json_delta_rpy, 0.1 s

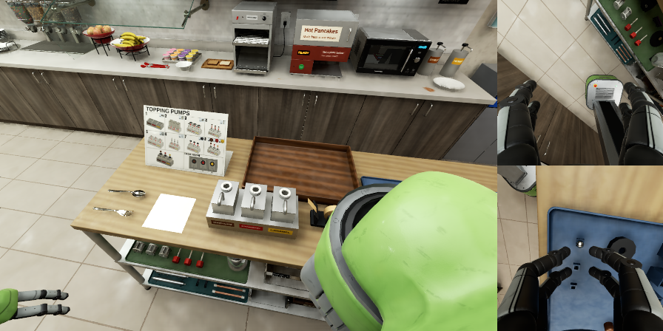R 45 -689 64, 0 0 -100, 82 -58 0, 27, tips 19 -22 147, 18 21 146, -18 22 147, -18 -22 146. L 469 317 189, 0 0 -100, 0 -100 0, 126, tips 18 74 147, 18 -74 147, -18 -74 147, -18 74 147. Base. Head -35 45. Camera 98 -48 799, 58 -41 -71, -57 -82 0

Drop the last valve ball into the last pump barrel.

{"right": {"position": {"x": -0.2, "y": -0.1, "z": -7.8}}}
